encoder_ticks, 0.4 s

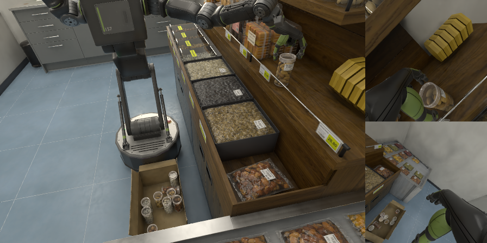R joints 145 15 -87 91 -72 98 -102, 361 14 1314, 0 0 -100, 100 0 0, 96, tips 15 -12 123, 21 106 124, 4 106 125, -13 107 122, -28 104 102. L joints 78 43 -22 33 0 -84 49, 558 680 1025, 0 6 -100, -18 -98 -6, 74, tips 15 -3 124, 24 -91 126, 6 -91 126, -10 -40 66, -21 -39 59. Torso joints 409. Camera 1291 162 1419, -75 8 -66, 17 98 -8
3702,2219,1063,3080,1228,3159,882,96,15,-12,123,21,106,124,4,106,125,-13,107,122,-28,104,102,2931,2537,1801,2425,2050,1095,2600,74,15,-3,124,24,-91,126,6,-91,126,-10,-40,66,-21,-39,59,409

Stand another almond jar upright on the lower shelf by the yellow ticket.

3702,2219,1063,3080,1228,3159,882,96,15,-12,123,21,106,124,4,106,125,-13,107,122,-28,104,102,2979,2529,1793,2437,2035,1048,2582,74,15,-3,124,24,-91,126,6,-91,126,-10,-40,66,-21,-39,59,409
